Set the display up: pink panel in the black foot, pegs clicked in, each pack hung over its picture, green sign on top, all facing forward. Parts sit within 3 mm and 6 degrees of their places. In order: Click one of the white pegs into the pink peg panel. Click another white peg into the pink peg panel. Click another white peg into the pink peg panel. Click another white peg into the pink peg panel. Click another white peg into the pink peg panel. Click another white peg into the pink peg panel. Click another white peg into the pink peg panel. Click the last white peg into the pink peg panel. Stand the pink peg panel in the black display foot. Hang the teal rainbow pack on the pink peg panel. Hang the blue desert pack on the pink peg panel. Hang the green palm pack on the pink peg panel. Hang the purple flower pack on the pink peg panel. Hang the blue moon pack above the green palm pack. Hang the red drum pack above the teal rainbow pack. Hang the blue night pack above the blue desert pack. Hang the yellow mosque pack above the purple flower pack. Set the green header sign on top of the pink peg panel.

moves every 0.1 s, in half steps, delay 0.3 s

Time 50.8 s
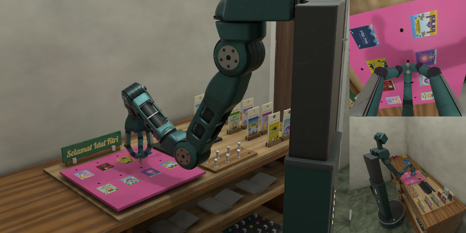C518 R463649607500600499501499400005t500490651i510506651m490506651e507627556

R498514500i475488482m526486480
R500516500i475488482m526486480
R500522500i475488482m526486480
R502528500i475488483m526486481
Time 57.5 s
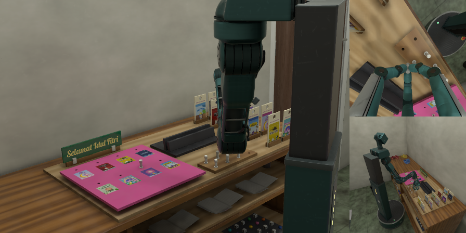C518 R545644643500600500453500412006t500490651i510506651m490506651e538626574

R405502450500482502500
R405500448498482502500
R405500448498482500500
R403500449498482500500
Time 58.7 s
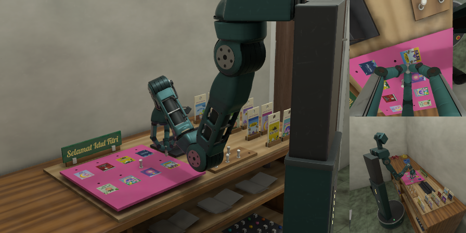C518 R486644612500600500490500400006t500490651i510506651m490506651e516630557

R407498450500482502500
R413500454500484502500
R433510464500488500500
R457518477500492500500
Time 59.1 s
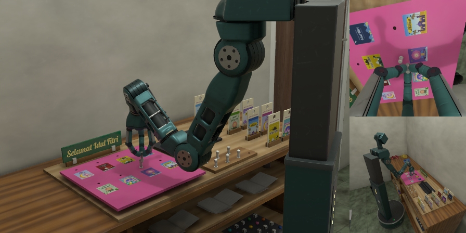C518 R462644600500600500505500400006t500490651i510506651m490506651e506627554

R480512491
hold
R500500500
hold
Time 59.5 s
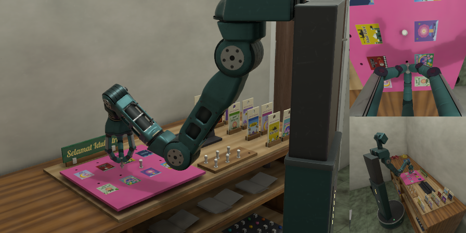C518 R448646592501600500514500401006t500490651i510506651m490506651e499625551

R500502500
R500508502
R500516502502500498500
R500518502
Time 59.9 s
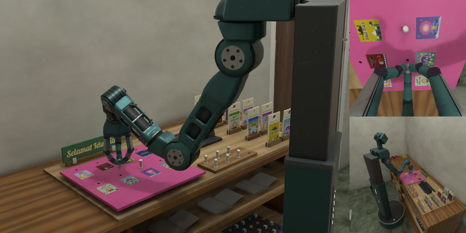C518 R447647592500600500515500401006t500490651i510506651m490506651e499625551

R500516500
R500512500
R500512500
R502514500
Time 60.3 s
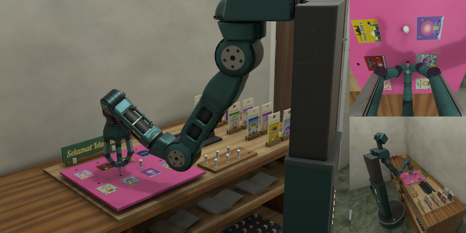C518 R447650592501600501515501401006t500490651i510506651m490506651e500625550

R502518500
R500522500
R500528500t500520487i475487482
R502530500
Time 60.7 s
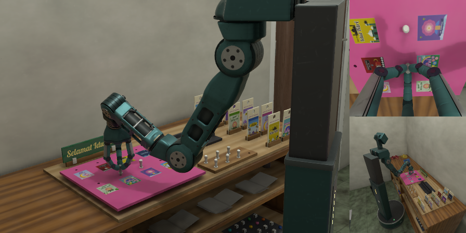C518 R447652592501600501515501401005t500490651i510505651m490506651e501626550

R502524500
R500514500
R500504500
R500504500
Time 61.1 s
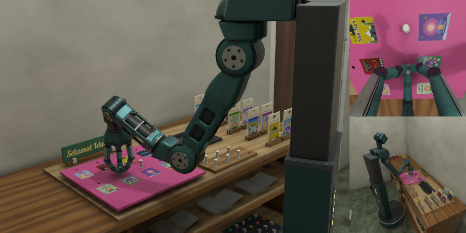C518 R447654592500600502515502401005t500490650i510505650m490506650e502627549

Rt500519488i475486481
R502504500
hold
Rt500515492i481489487m520489487
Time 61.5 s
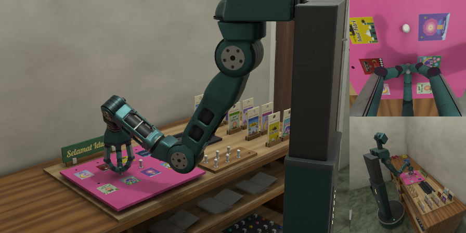C518 R447654592501600501515501401005t500490650i510506651m490506651e502627549

R500502500t500505497i493496496m507496496
R500500500t500499500i501500500m499500500
R500500500t500499500
R500498500t500499500i501501500m499501500
R500494500t500498500i501501500m499501500
R504486502t500494500i505503500m495503500
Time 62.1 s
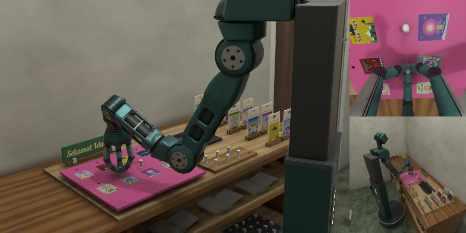C518 R447654592501600501515501401009t500488651i511506651m488507651e502627549

R516464506500502500500t500492500i507504500m493504500
R532448513500506500500t500493501i506504501m494503501
R563460522500512500500
R589486532500518500500t500498501i502501501
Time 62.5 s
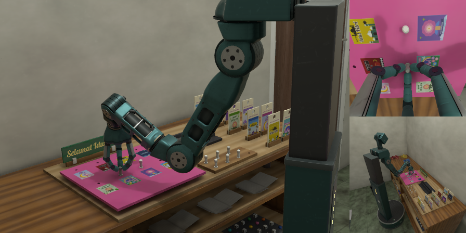C518 R447652592501600501515501401016t500484651i514508651m485509651e502626550

R603500535500520500500
R603502537500520500500
R603502537500520500500
R601502535500520498500
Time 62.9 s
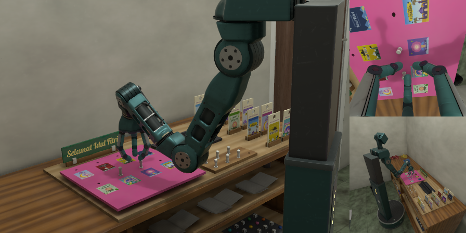C518 R459645597501600501506501400027t500478652i519511652m481511652e505628552

R601502535500520498500
R601502537500520500500
R603502537500518500500
R603502535500518498500
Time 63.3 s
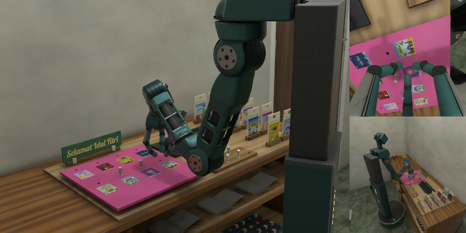C518 R484645605500600501490501401028t500478652i519511652m481511652e516631553

R601502535500520498500
R601502535500520498500
R601502537500520500500
R601502537500520500500
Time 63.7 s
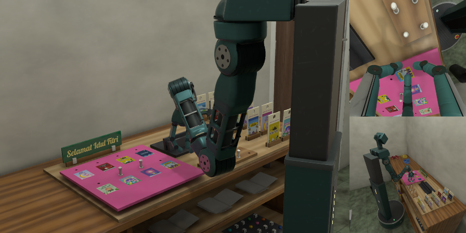C518 R503646612500600500478500403028t500478652i519511652m481511652e525633553

R601500537500520498500
R601500535500520498500
R599500535502518500500
R593504534502518500500
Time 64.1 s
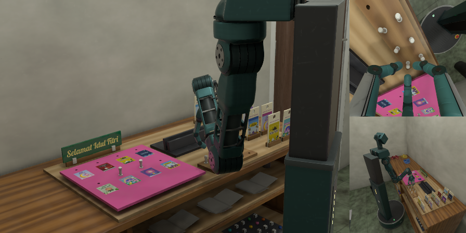C518 R525646619499600500463499407028t500478652i519511652m481511652e532633556

R569514524500514498500
R542524515500508498500
R518520506
hold
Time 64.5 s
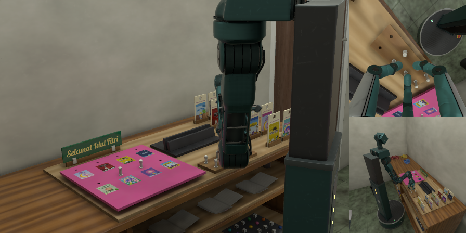C518 R548647627499600500449499414028t500478652i519511652m481511652e538632561

R498500500
hold
hold
hold
